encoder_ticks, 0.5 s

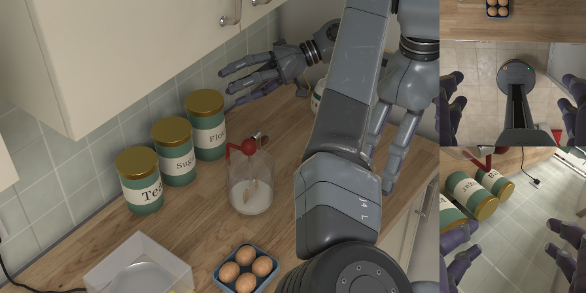R joints 55 25 -37 51 -77 48 76, 922 -93 290, 59 74 -32, -33 58 75, 106, tips 22 -63 175, 22 62 175, -22 63 176, -22 -62 176. L joints 120 43 -88 106 -62 105 -23, 431 63 472, 0 0 -100, 0 -100 0, 151, tips 22 88 176, 22 -88 176, -22 -88 176, -22 88 176. Torso joints 773. Camera 169 735 1093, 53 -53 -66, -75 -66 -7
2675,2333,1633,2629,1177,2591,2912,106,22,-63,175,22,62,175,-22,63,176,-22,-62,176,3412,2541,1050,3258,1343,3243,1789,151,22,88,176,22,-88,176,-22,-88,176,-22,88,176,773

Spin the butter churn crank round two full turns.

2750,2363,1559,2576,1138,2787,2737,106,22,-63,175,22,63,175,-22,64,176,-22,-63,176,3412,2541,1050,3258,1343,3243,1789,151,22,88,176,22,-88,176,-22,-88,176,-22,88,176,773
